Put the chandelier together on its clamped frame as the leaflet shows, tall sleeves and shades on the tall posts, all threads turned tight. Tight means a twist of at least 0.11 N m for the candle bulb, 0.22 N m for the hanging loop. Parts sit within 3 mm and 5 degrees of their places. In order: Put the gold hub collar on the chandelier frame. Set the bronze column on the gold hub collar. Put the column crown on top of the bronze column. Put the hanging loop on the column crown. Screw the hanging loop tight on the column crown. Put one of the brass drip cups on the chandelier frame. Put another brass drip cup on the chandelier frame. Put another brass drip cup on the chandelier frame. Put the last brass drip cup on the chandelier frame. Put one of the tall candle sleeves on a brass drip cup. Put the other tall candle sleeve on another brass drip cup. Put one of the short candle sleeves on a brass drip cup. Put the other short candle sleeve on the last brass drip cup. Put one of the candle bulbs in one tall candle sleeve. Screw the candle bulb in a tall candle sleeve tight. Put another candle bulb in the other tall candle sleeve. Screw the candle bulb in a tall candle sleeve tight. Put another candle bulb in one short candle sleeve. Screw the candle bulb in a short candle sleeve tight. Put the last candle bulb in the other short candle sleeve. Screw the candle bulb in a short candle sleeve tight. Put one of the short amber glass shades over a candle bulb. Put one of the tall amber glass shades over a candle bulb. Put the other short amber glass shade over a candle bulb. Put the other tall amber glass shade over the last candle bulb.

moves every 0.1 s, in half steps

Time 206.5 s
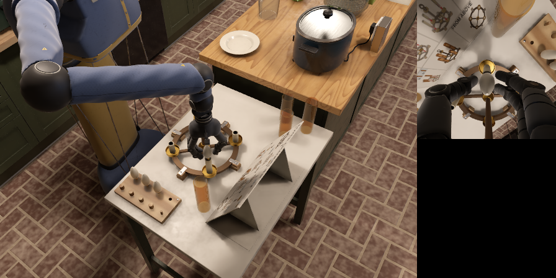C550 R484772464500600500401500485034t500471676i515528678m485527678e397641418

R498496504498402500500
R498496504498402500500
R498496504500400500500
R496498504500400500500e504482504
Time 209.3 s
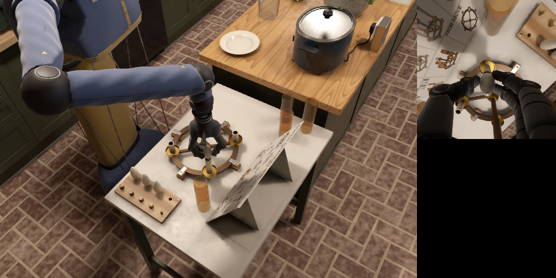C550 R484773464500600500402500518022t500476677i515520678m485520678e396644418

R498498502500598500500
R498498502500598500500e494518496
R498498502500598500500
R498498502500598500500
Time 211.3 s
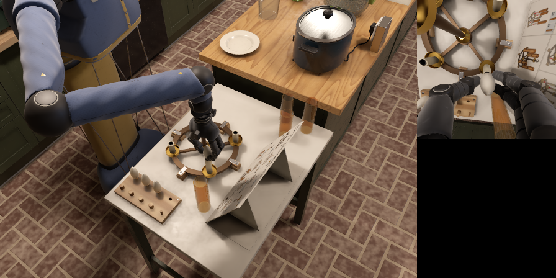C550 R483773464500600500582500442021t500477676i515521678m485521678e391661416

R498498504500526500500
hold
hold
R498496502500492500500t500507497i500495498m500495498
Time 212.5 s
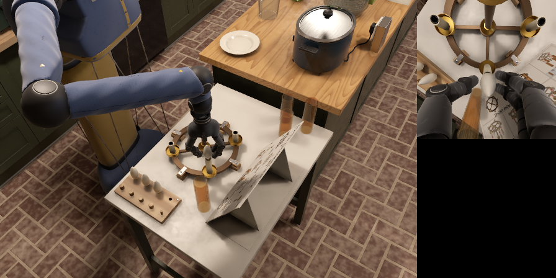C550 R483773464500600500598500521033t500471677i515527678m485528678e393653416

R500494502500400500500e502484500
R500498500500402500500
R502496500498400500500
R500498502498400500500e508486505
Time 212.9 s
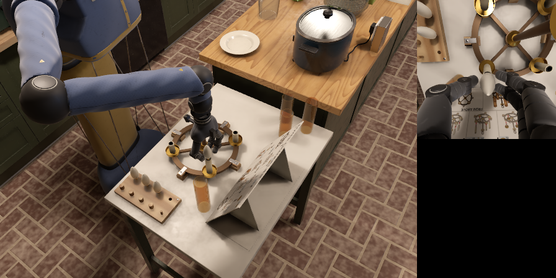C550 R483773463500600500559500581034t500471677i515528678m485528678e394650417

R502496504498400500500
R500496504500400500500
R500494502500400500500e508480503
R498500502498400502500
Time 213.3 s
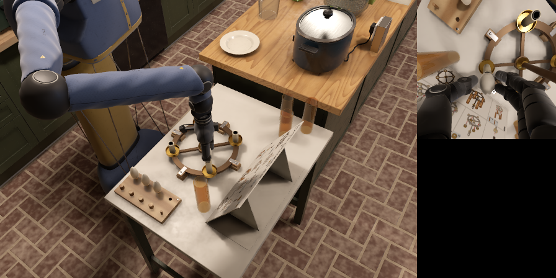C550 R484773464500600500490500599034t500471677i515528678m485528678e395646417

R502498504498402500500
R500500504498400500500e506490504
R500494504500402500500
R500496504500406500500e500498500
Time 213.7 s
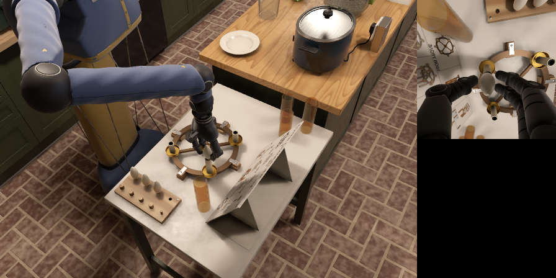C550 R484773464500600500433500574034t500471677i515528678m485528678e397642418

R500496504500406500500
R498498504498404500500
R498498506498402500500e506484504
R498498504500402500500
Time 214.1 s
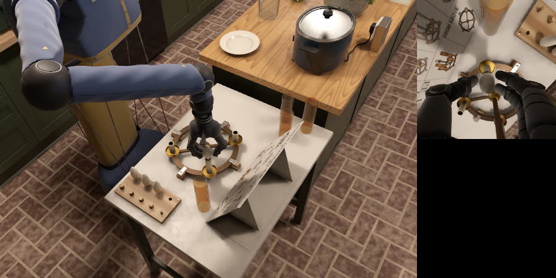C550 R484773464500600500400500505034t500471677i515528678m485528678e398640419

R500494504500400500500
R498496504500400500500e508480505
R498496504498400500500
R498496504498400500500
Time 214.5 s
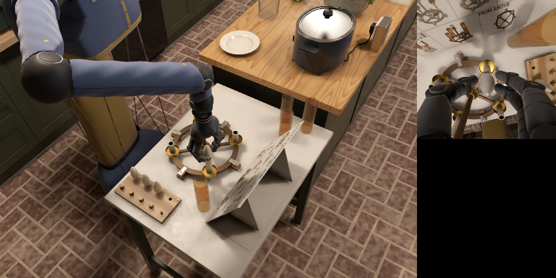C550 R484773464500600500422500437034t500471677i515528678m485528678e400635420

R496498504500402500500e506482506
R498498504500400500500
R498496502500400500500
R496496502500400500500e509480507
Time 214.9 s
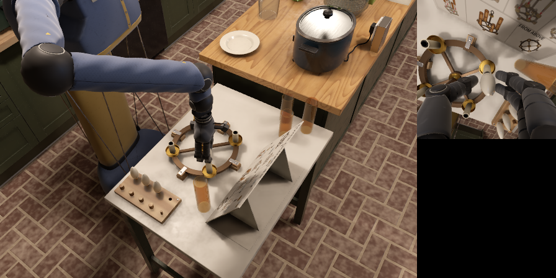C550 R484773465500600500484500401034t500471677i515528678m485528678e401630421

R496496502498406500500
R498498504498436500500
R500498504500474500500
hold
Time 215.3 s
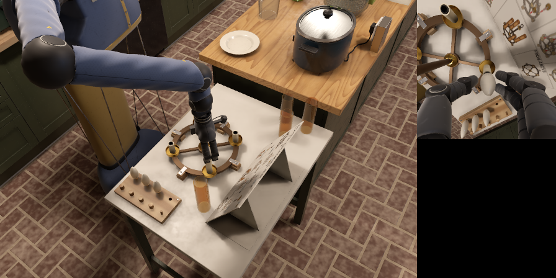C550 R484773465500600500530500405034t500471677i515528678m485528678e403627423

R498496500
hold
hold
R498498504500506500500t500505500i500494500m500494500
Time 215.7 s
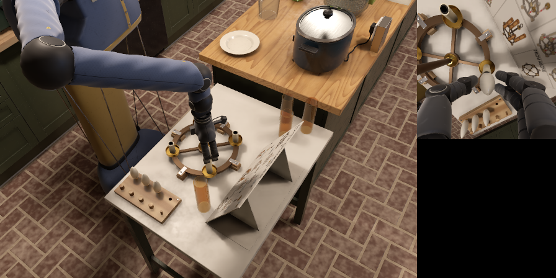C550 R484773464500600500530500405034t500471677i515528678m485528678e403627422

R500498504500512500500
R500496504500518500500t500505500i500494500m500494500
R500496502500528500500t500505500i500494500m500494500
R500498504500556500500t500501500i500498500m500494500
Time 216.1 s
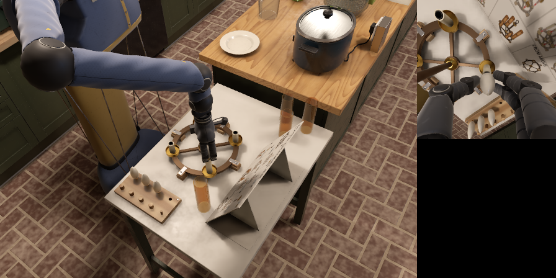C550 R484773464500600500517500401023t500476677i515522679m485522679e402628422

R500498504500584500500t500503499i500498499m500498499e496522494
R500498504500600500500t500506498i500496498m500496498
R500498504500602500500t500509496i500493497m500494497
R500498502500602498500m500493497e487528491
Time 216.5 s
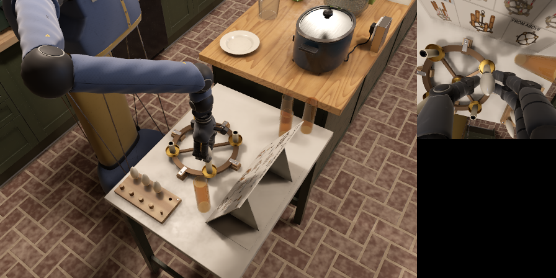C550 R484773465500600500452500412022t500477677i515521678m485521678e401633421

R500496502500604498500t500509497i500492498m500493498
R500496502500604500500i500493498
R500496502500602500500e494524494
R500496502500602500500
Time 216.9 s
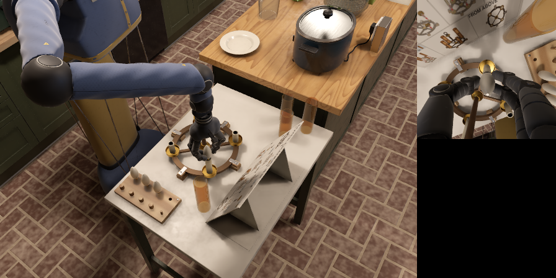C550 R484773464500600500405500468021t500477676i515521678m485521678e399638419

R500496500500602500500
R498496500500602500500e492522495
R498496500500602498500
R498498500500600500500
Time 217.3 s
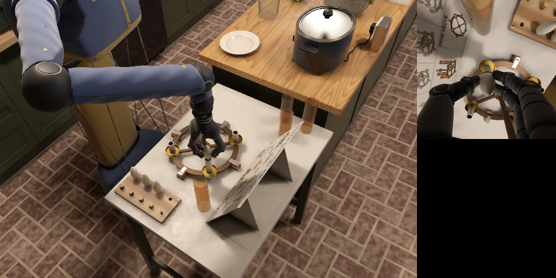C550 R484773464500600500405500533021t500477676i515521678m485521678e397642418

R498496502500598500500e494522496
R498496502500598500500
R498498502500598500500e494518496
R496498502500598500500
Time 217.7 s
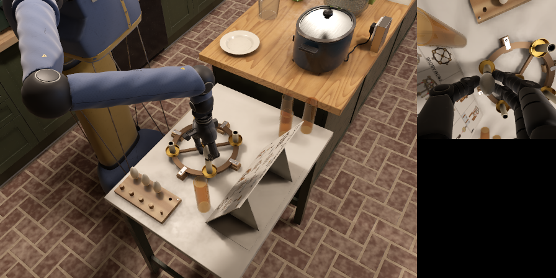C550 R484773464500600500459500591021t500477676i515521678m485521678e396646417

R496496502500596498500
R496496502500598498500e488520495
R496496502502598500500
R496496502502598500500
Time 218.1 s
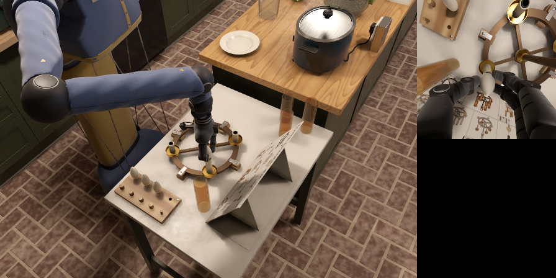C550 R484773463500600500529500596021t500477676i515521678m485521678e394650417

R496498504500598500500e496518498
R496498504500598500500
R498496506500598500500
R498498506500598500500e494520498
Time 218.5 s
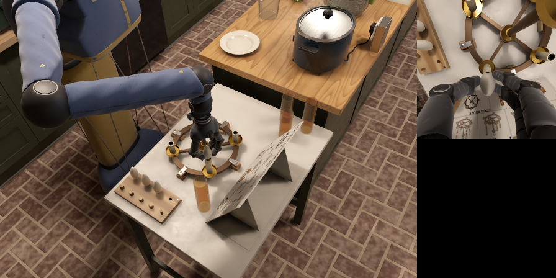C550 R483774464500600500584500554021t500477676i515521678m485521678e393654416

R498498504500598500500
R498496506500598500500e494516498
R498496506502598500500
R498498506502598500500e494512498
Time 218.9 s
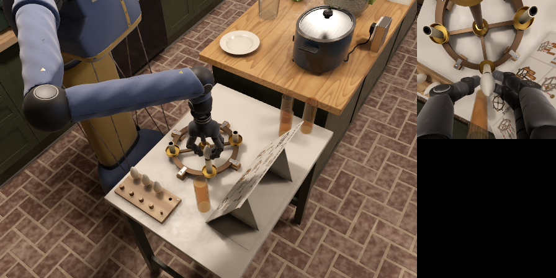C550 R483774464500600500599500485021t500477676i515521678m485521678e392657416

R498498504500598500500
R500496506500582500500
R500496504500546500500
hold
